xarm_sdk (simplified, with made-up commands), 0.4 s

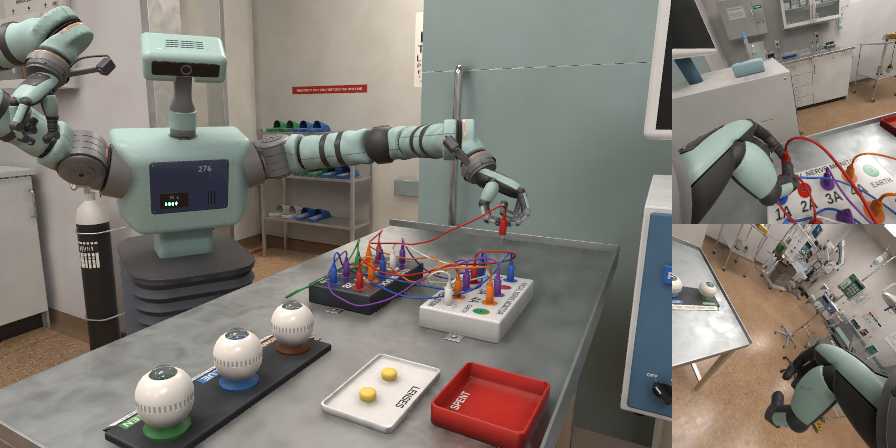R 480 -300 1142, 0 0 -100, 76 -65 0, 10, tips 14 23 90, 15 56 92, 5 36 62. L 779 385 997, 36 -41 -84, -75 -66 0, 1, tips 15 -30 90, 15 -50 91, 5 -38 53. Base. Camera 1424 -268 1194, -87 45 -21, 46 89 0
right.set_servo_cartesian([480.2, -299.8, 1141.6, -179.8, 0.2, 49.8])
right.set_gripper_position(109)
right.move_thumb(14.3, 23.3, 90.5)
right.move_index(14.5, 55.8, 91.5)
right.move_middle(5.4, 36.5, 62.1)
left.set_servo_cartesian([779.0, 385.3, 996.6, 179.9, -33.2, -48.7])
left.set_gripper_position(11)
left.move_thumb(14.9, -30.1, 90.1)
left.move_index(15.2, -49.6, 91.3)
left.move_middle(5.1, -37.9, 52.8)
base.move(0.0, 0.0, 0.0)

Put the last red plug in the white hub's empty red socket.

right.set_servo_cartesian([480.2, -299.8, 1141.5, -179.8, 0.2, 49.8])
right.set_gripper_position(112)
right.move_thumb(14.0, 22.8, 90.5)
right.move_index(14.5, 55.9, 91.5)
right.move_middle(5.4, 36.5, 62.2)
left.set_servo_cartesian([805.8, 400.7, 947.1, 180.5, -42.4, -48.2])
left.set_gripper_position(0)
left.move_thumb(17.2, -47.0, 79.4)
left.move_index(19.4, -32.6, 80.0)
left.move_middle(5.1, -38.0, 52.7)
base.move(0.1, 0.0, 0.0)
